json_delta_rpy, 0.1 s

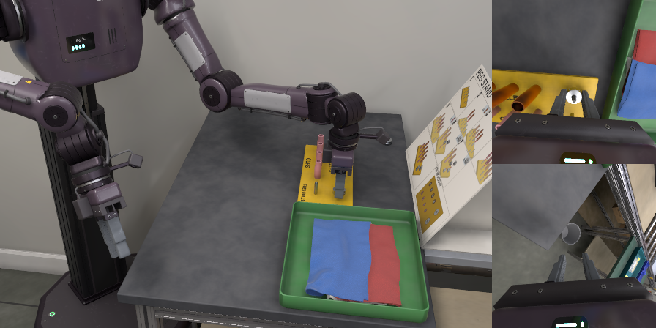R 574 -194 943, 53 0 -85, 85 0 53, 31. L 598 364 861, 0 1 -100, 67 -74 -1, 29. Base. Camera 1357 -510 1604, -68 53 -51, 62 79 -1

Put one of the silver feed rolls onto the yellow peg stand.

{"left": {"position": {"x": -0.2, "y": 0.1, "z": -2.7}, "grip": 0.00}}
